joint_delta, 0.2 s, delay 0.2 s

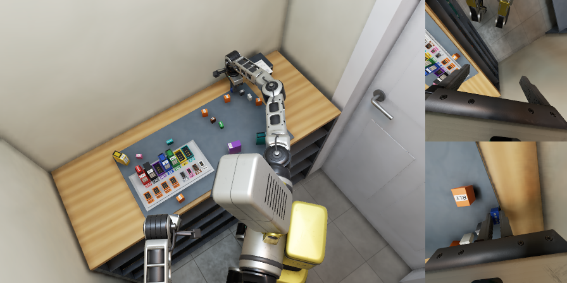R joints 82 83 -99 44 -79 78 -79, 308 -713 36, 0 0 -100, 62 -78 0, 15. L joints 135 39 -96 111 -49 98 -106, 318 126 328, 0 0 -100, 0 100 0, 110. Torso joints 417. Base. Camera 97 259 1301, 17 -45 -88, -97 -24 -6

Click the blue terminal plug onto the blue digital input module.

R518506509509481519511485 L500501500501500500500500 B500500500
